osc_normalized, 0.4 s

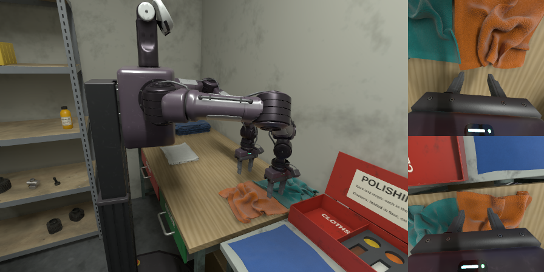R 544 -183 910, 0 0 -100, -99 -14 0, 52. L 507 29 910, -1 0 -100, -99 -16 1, 54. Base. Camera 17 -826 1441, 28 90 -34, 96 -29 3

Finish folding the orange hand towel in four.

[0.136, -0.020, -0.179, -0.012, 0.001, 0.039, 0.05, 0.112, -0.085, -0.177, 0.007, 0.001, 0.063, 0.07, 0.000, 0.000, 0.000]
